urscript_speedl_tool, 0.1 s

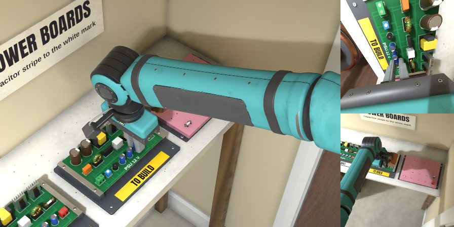R -47 843 698, 10 99 12, -78 0 63, 11. Camera 873, 2 73 68, 100 -3 0

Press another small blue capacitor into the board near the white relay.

speedl(in_tool([0.005, -0.001, 0.029, 0.00, 0.00, 0.00]), a=5)
rq_move(255)
